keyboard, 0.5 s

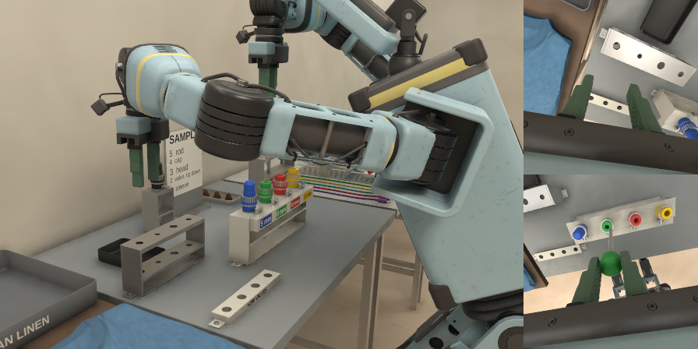R 17 118 1191, 0 100 0, 47 0 88, 26. L -218 255 925, 0 100 0, 32 0 95, 44. Base. Camera 501, 1 26 97, 100 -2 0

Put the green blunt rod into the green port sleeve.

R> f19 s9 x6
